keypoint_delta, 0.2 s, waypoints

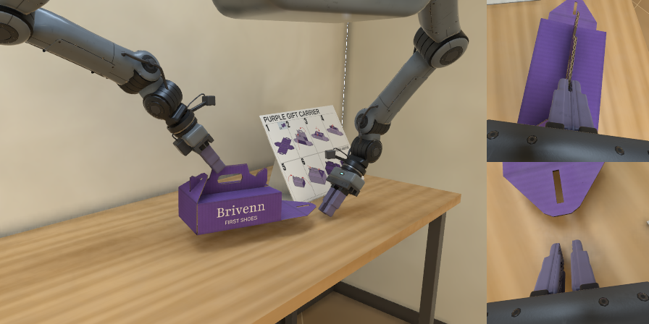R 236 425 1182, -55 79 -27, -44 0 90, 14. L -62 261 1039, 55 79 27, 44 0 -90, 3. Base. Camera 450, 0 24 97, 100 0 0

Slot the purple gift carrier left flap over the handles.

R487501494 L500500500497499505501499496 B500500500
